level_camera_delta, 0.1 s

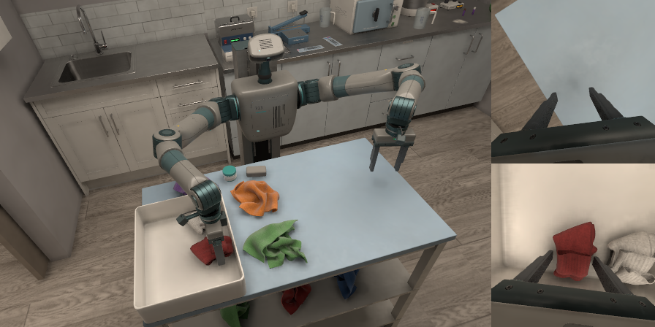R -160 899 604, 0 100 0, -26 0 97, 100. L 465 832 882, 0 100 0, -100 0 6, 80. Base. Camera 1761, -5 66 75, 100 7 0

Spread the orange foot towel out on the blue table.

R500470500500500500500 L500500500500500500500 B500500500
